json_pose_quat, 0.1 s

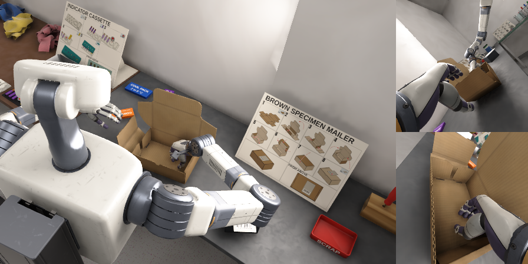R 503 -45 17, -11 8 -99, 56 83 1, 26, tips 16 26 124, 21 67 125, 4 67 123, -12 70 121, -28 72 110. L 491 246 123, 17 -71 -68, 2 69 -72, 81, tips 15 1 124, 21 -94 125, 4 -95 125, -12 -96 122, -27 -89 109. Base. Camera -289 -400 1134, 64 23 -73, 39 -92 6
{"right": {"position": [0.503, -0.045, 0.017], "rotation": [0.063, -0.291, -0.954, -0.022], "gripper": 0.026, "thumb": [0.016, 0.026, 0.124], "index": [0.021, 0.067, 0.125], "middle": [0.004, 0.067, 0.123], "ring": [-0.012, 0.070, 0.121], "little": [-0.028, 0.072, 0.110]}, "left": {"position": [0.491, 0.246, 0.123], "rotation": [0.084, -0.023, 0.916, -0.391], "gripper": 0.081, "thumb": [0.015, 0.001, 0.124], "index": [0.021, -0.094, 0.125], "middle": [0.004, -0.095, 0.125], "ring": [-0.012, -0.096, 0.122], "little": [-0.027, -0.089, 0.109]}, "base": [0.000, 0.000, 0.000]}

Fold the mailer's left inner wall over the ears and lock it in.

{"right": {"position": [0.502, -0.047, 0.003], "rotation": [0.069, -0.290, -0.954, -0.021], "gripper": 0.023, "thumb": [0.015, 0.030, 0.124], "index": [0.021, 0.068, 0.125], "middle": [0.004, 0.068, 0.125]}, "left": {"position": [0.494, 0.244, 0.102], "rotation": [0.086, -0.024, 0.913, -0.397], "gripper": 0.064, "thumb": [0.015, -0.006, 0.124], "index": [0.021, -0.087, 0.125], "middle": [0.004, -0.088, 0.125], "ring": [-0.012, -0.087, 0.122], "little": [-0.028, -0.088, 0.109]}}
